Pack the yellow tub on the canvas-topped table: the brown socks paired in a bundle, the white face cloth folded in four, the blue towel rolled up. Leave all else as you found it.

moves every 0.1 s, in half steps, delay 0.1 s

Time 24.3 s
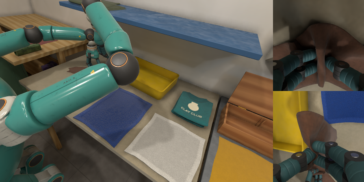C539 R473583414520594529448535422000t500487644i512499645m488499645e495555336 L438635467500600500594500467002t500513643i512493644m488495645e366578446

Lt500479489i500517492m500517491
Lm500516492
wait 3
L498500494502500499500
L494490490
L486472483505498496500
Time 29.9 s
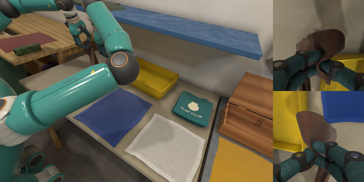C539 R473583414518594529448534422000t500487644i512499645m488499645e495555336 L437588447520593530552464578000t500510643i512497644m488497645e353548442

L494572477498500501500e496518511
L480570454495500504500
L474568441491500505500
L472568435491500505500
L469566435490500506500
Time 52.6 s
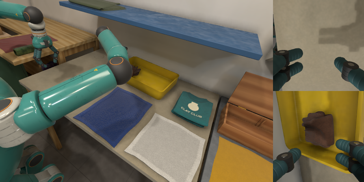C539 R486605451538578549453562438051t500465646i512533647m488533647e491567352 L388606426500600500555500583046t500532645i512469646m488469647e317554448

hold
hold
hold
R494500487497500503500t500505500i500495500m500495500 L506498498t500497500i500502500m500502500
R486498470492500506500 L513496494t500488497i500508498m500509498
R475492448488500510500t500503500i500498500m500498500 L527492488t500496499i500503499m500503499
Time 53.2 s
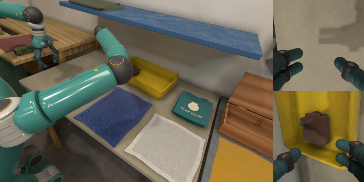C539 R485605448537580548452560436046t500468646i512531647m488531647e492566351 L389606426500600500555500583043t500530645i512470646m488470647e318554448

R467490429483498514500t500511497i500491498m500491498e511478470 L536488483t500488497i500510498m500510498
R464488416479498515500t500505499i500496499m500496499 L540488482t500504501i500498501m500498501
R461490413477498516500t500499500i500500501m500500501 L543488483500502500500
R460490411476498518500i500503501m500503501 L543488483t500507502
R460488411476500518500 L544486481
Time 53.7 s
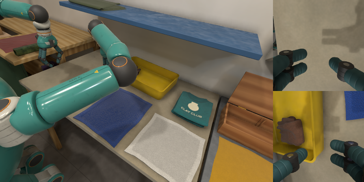C539 R475602427525591534446542427036t500473645i512526647m488527646e496562341 L399603421500600500556500583036t500527645i512473646m488474646e330551448

R457488411477500516500 L544486481
R457490411477498516500e509486467 L544486481
R460490411476498518500e507484465 L543486483499502498500
R460490411476498518500 L543488483
R459490414477498516500 L541488481e541486484
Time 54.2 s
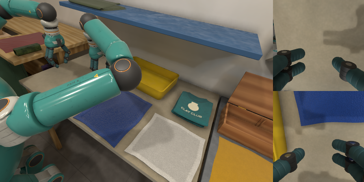C539 R463599403511598514443518420040t500471645i512528647m488528647e498559332 L410599416500600500557500582039t500529645i512472646m488473646e343549445

R463490421479500515500 L538488484500500500500
R473492439485500513500 L528490487
R482496463489500509500 L518494493
R490498482494500505500 L509498498
hold
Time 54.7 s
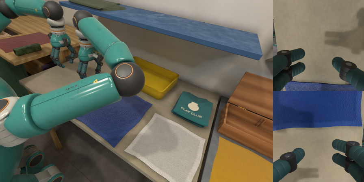C539 R456598386500600501443501418040t500471645i512528647m488528647e499558328 L418596413500600500557500582039t500529645i512472646m488473646e350547443

L500500500
hold
hold
B500499500
B500496500
B500493500
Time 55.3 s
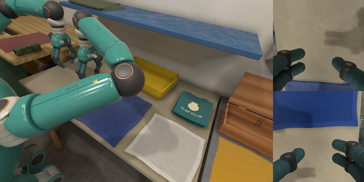C539 R456597386500600500442500418040t500471645i512528647m488528647e499558327 L418596413500600500557500582039t500529645i512472646m488473646e350547442

B500490500
B500488500
B500486500
B500483500
B501480500
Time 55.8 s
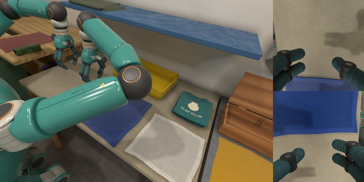C539 R462597382500600500442500418040t500471645i512528647m488528647e505558323 L424596409500600500557500582039t500529645i512472646m488473646e356547438

B501478500
B500476500
B500474500
B500472501
B501470501
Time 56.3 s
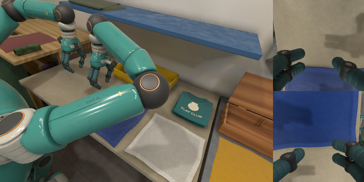C539 R473597375500600500443500418040t500471645i512528647m488528647e516558316 L435596401500600500557500582039t500529645i512472646m488473646e367547431

B501468500
B501467500
B500465500
B500464500
B501463500
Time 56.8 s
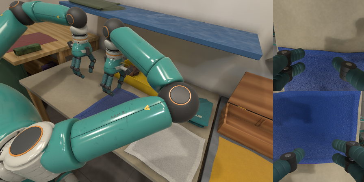C539 R488597365500600500443500418040t500471645i512528647m488528647e532558306 L451596391500600500557500582039t500529645i512472646m488473646e382547421

B501462500
B501461500
B500460500
B500460500
B501460501
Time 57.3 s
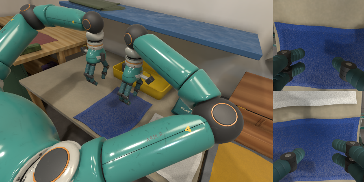C539 R506598353500600500443500418040t500471645i512528647m488528647e550558295 L469596380500600500557500582039t500529645i512472646m488473646e400547410

B501460501
B501460500
B500460500
B500461500
B501461500
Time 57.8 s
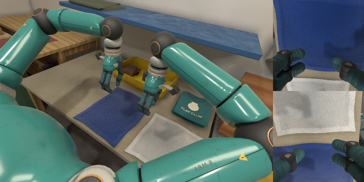C539 R524598342500600500443500418040t500471645i512528647m488528647e568558283 L487596368500600500557500582039t500529645i512472646m488473646e418547398

B501462500
B501463500
B500465500
R500500500 B500466500
B500468501
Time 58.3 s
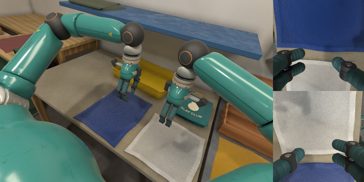C539 R541598331500600500443500418040t500471645i512528647m488528647e584558273 L503596358500600500557500582039t500529645i512472646m488473646e435547387

B501469501
B501471500
B501473500
B500475500
B500477500
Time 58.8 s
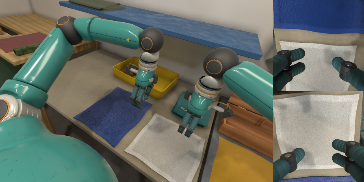C539 R554598323500600500443500418040t500471645i512528647m488528647e597558265 L516596350500600500557500582039t500529645i512472646m488473646e447547379

B500480500
B500482500
B500485500
B501487500
B501490500
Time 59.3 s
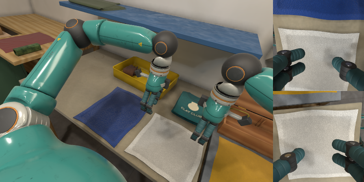C539 R561598318500600500443500418040t500471645i512528647m488528647e605558260 L524596344500600500557500582039t500529645i512472646m488473646e455547374

B500492500
B500495500
hold
hold
hold
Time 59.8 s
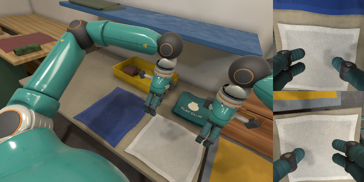C539 R563598317500600500443500418040t500471645i512528647m488528647e607558258 L526596343500600500557500582039t500529645i512472646m488473646e457547373

hold
hold
R502514499 L500516500
R503534500 L500534500
R506562501 L503560500
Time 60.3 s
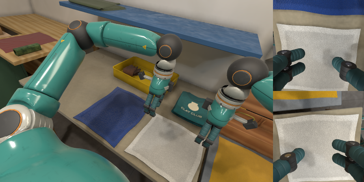C539 R564601317500600500443500418040t500471645i512528647m488528647e608560258 L526600343500600500557500582039t500529645i512472646m488473646e457549374

R507584502 L506582501
R508596501 L506598501
R508598501e510536494 L504602499
R507592499500498500500e507530496 L503594500
R506582501 L502582499
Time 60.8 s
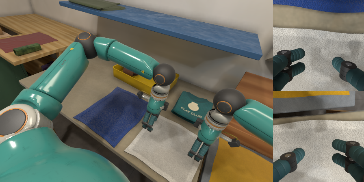C539 R566625317500600500443499418040t500471645i512528647m488528647e611569257 L527625344500600500557500583039t500529645i512472646m488473646e461560377

R503562500 L500562500
R502544499 L500544500
R502526499 L500526500
R500516500 L500516500
L500508500501500502500e503494497
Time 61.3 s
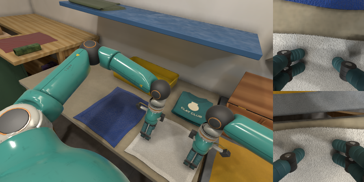C539 R566636317500600500444500417040t500471645i512528646m488528646e612574257 L527635344501600500556500583039t500529645i512472646m488473646e462566379

Lm500499500
R501506502 Li500499501
Rt500500501
Rt500503501i500497501m500496501 Lt500496500i500503501m500503501
Rt500504500i500496500m500496500 Li500504500m500504500
Rt500505500i500495500m500495500 Lt500495500i500505500
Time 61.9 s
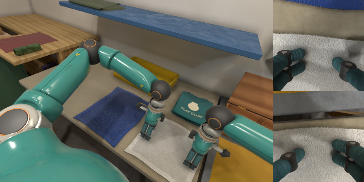C539 R566636317499600500444500417038t500472646i512527647m488527647e612574257 L527635343500600500556500583037t500528645i512473647m488474647e463564378

Rt500506500i500495500m500494500 Lt500495500i500505500m500505500
Rt500506500i500495500 Lt500495500
Rt500506500i500495500m500494500 Lt500495500i500505500m500505500
Rt500506500i500494500m500494500 Lt500494500i500505500m500505500
Rt500507499m500494499 Lt500494500i500505500m500505500
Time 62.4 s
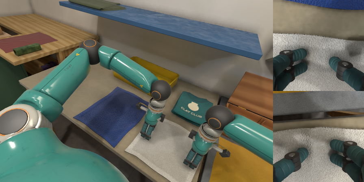C539 R566636317499600500444500417029t500477646i512524647m488524647e612574257 L527635343500600500557500583030t500523646i512476647m488477647e463564378

Rt500507499i500494499m500493499 Lt500494500i500506500m500505500
Rt500507499i500494499 Lt500493500m500506500
Rt500506500m500494500 Lt500493499i500506499m500506499
Rt500505500i500495500 Lt500498499i500506499m500506499
Rt500506500i500495500m500494500 Lt500500499i500506499m500506499
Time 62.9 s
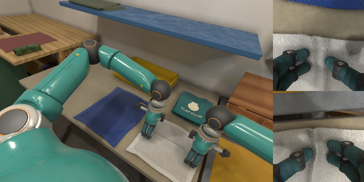C539 R566636317499600500444500417018t500484646i512519647m488519647e612574257 L527635343500600500556500583019t500517646i512480647m488482647e463564378

Rt500506499i500495500m500498499 Li500505500
Rt500506499i500494499 Li500505500m500505500
Rt500506500i500494500 Li500505500m500505500
Ri500499500 Li500501500m500505500
Rt500505498i500495498m500496499 Lm500506500
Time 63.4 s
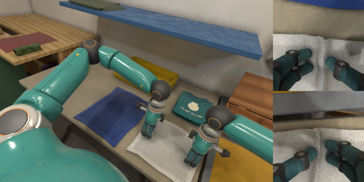C539 R566636317500600500444500417011t500490646i512517647m488518646e612574257 L527635343500600500557500582017t500519646i512483647m488486647e463564378

Rt500515492i500486495m500487496 Lm500506500
Rt500524486i500479492m500480493 Lt500494498i500505498m500506497
Rt500525485i500479491m500480492 Lt500484494i500513496m500514494
Lt500475488i500520492m500520490
R500504500 L500504503500500500500t500478488i500519492m500518491
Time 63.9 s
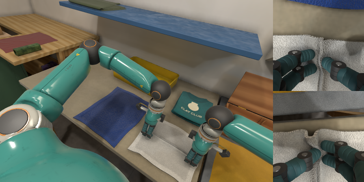C539 R566636317499600500444500417000t500495644i512511645m488512645e612574257 L527635343500600500557500582002t500510643i512491644m488492645e463565378

R500496500 L500494503t500480489m500518492
R502486499 L500484503
R503466500 L501466504
R504446505502500499500 L502448506502500499500
R508430509505500496500e493466498 L506430510503500497500
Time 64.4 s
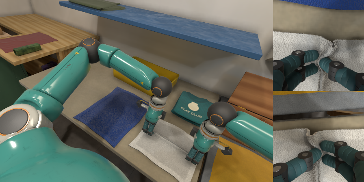C539 R566629318500600501444500417000t500496644i512511645m488512645e611572257 L528629344500600500557500582000t500510643i512492644m488493645e461561378

R513422515505500493500e493462498 L511422517506500498500
R518420524508502494500e490466506 L516420526509500495500
R523428533508500494500e491474511 L522426536510500494500
R531444547511500491500 L532444551512500493500
R542462559514500488500 L540464560514500491500i500514494
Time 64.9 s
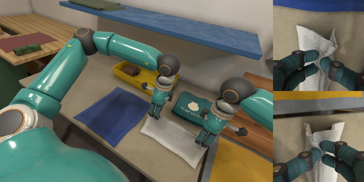C539 R572610325506600508443510418000t500496644i512511645m488512645e609564259 L533609352506600508557490582000t500510643i512492644m488493645e460553375

R548476567517500489500 L545478569515500490500
R547486565515500490500 L545486569517500489500
R537492550511500491500 L535492554514500491500t500479489
R525496534508500494500 L522496536509500495500
R513498518 L510498518506500498500i500514494
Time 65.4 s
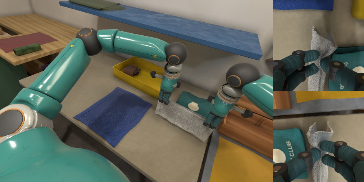C539 R582605340513597519445523420000t500495644i512510645m488512645e608564264 L544605367513597518555477580000t500510643i512493644m488493645e463553374

R505502506503500497500 L502502506m500518491
Li500515493
hold
R502502499 Lt500478488
hold
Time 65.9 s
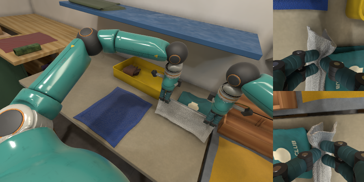C539 R582605341514597520445525420000t500495644i512510645m488512645e607564264 L544604367514597520555476580000t500510643i512493644m488493645e464553373

hold
hold
hold
hold
hold
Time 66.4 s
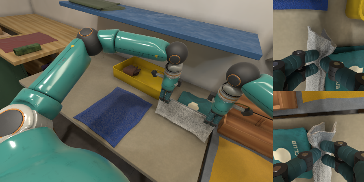C539 R582605341514597520445525420000t500495644i512510645m488512645e607564264 L544604367514597520555476580000t500510643i512493644m488493645e464553373

hold
hold
hold
hold
hold
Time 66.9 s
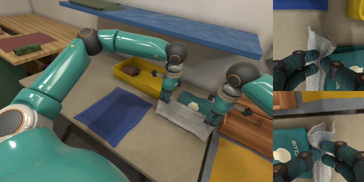C539 R582605341514597520445525420000t500495644i512510645m488512645e608564264 L544604367514597520555476580000t500510643i512493644m488493645e464553373

hold
hold
hold
hold
hold
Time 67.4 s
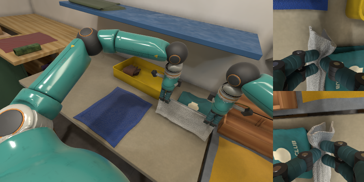C539 R582605341514597520445525420000t500495644i512510645m488512645e608564264 L544604367514597520555476580000t500510643i512493644m488493645e464553373

hold
hold
hold
hold
hold
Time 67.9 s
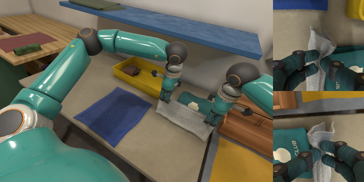C539 R582605341514597520445525420000t500495644i512510645m488512645e607564264 L544604367514597520555476580000t500510643i512493644m488493645e464553373

hold
hold
hold
hold
hold
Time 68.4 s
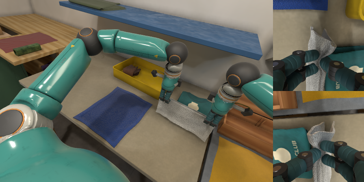C539 R582605341514597520445525420000t500495644i512510645m488512645e607564264 L544604367514597520555476580000t500510643i512493644m488493645e464553373

hold
hold
L498502501
hold
hold
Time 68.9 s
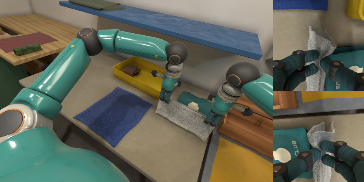C539 R582605341514597520445525420000t500495644i512510645m488512645e607564264 L544604367514597520555476580000t500510643i512493644m488493645e464553373

hold
hold
R498512494e501496494 L495514497
R494526490 L492528491
R488542479 L485544482
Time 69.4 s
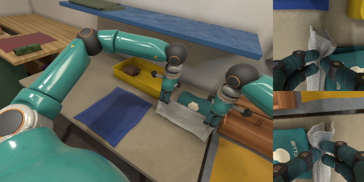C539 R582608340514597520445525420000t500495644i512510645m488512645e608564263 L543607366514597520556476580000t500510643i512493644m488493645e463554374

R483556470 L480556473
R476560462 L474562462e488514510
R473560458 L470560458e491510508
R472556453 L468556456
R470552452 L469552453
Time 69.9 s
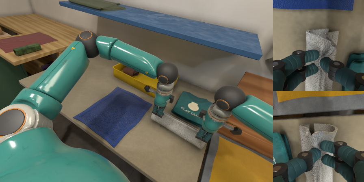C539 R575622331515597520445525420000t500495644i512510645m488512645e610569258 L537621357514597520555475580000t500510643i512493644m488493645e461557376

R470548455 L467548454497500500500
R470542455 L467542454
R470538455 L468538456
R473536458 L470536458
R480528467 L477528467
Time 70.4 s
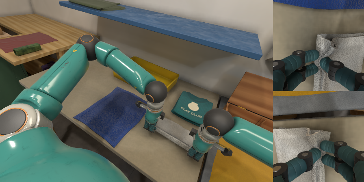C539 R568632320515597520445525420000t500495644i512510645m488512645e612572254 L529632346514597520555475580000t500510643i512493644m488493645e461560377

R486518477 L485518479
R493510488 L491510489
hold
L497504497
Le500492497
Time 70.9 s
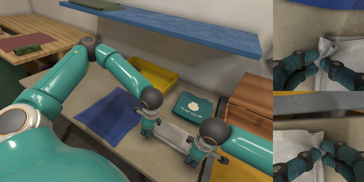C539 R566634317515597520445525420000t500495644i512510645m488512645e612573254 L527634344514597520555475580000t500510643i512493644m488493645e462561377

hold
hold
R499498496t500522486i500483493e499488496 L496498495t500479488i500514493
R496496493t500510493i500492497m500492497e499490496 L495496494t500489494i500505497m500508496
Rt500488500i500510501m500509501 L495498494t500509500i500487501m500488500
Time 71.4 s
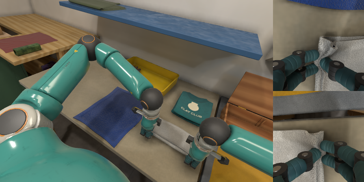C539 R566634316514597520445525420000t500495644i512510645m488512645e612572253 L527633343514597520555476580001t500511643i512493644m488493645e462560377

Rt500472502i500522502m500521502 Lt500523502i500475502m500476501
Rt500470502i500524502m500523502 Lt500526502i500473502m500473501
Rt500479501i500516501m500516501 Lt500517501i500483501m500481501
Rt500492500i500507500m500507500 Lt500507500m500492500
Rm500502500 Lt500501500i500498500
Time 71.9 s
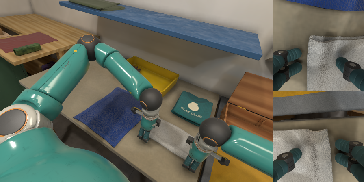C539 R565634316514597520445525420052t500465646i512534647m488534647e612572253 L527633343514597520555476580052t500535645i512466646m488466646e462560377

hold
hold
R499488498498500501500 L502488499500504503500
R497476497495500504500 L500476497497510505500
R496462495492500506500 L502462496496520508500
R499454493491500508500 L505454496495526509500
